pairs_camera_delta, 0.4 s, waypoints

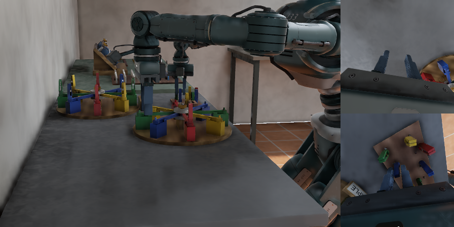R 44 -93 1907, 0 97 25, 100 2 -8, 19. L -59 -14 1108, -1 97 24, -19 -24 95, 40. Base. Camera 427, 0 -97 -24

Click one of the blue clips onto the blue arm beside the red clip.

R: position x=+0 y=+17 z=+4 rotation rx=+0.0 ry=+0.5 rz=+0.1 grip=-1 | L: position x=+0 y=+0 z=+0 | base forward=+0 left=+0 turn_left=+0.0
